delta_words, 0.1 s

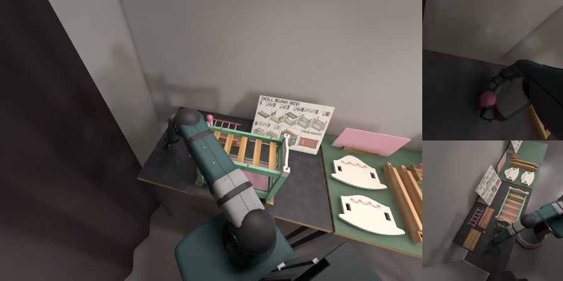R -260 868 674, 0 100 0, -52 0 85, 43, tips 15 18 125, 21 75 125, 4 76 126. Base. Camera 895, 0 77 64, 100 0 0

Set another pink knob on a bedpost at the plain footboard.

R right 0 tipaway 0 close 3t500503500i500497500m500497500 B500500500
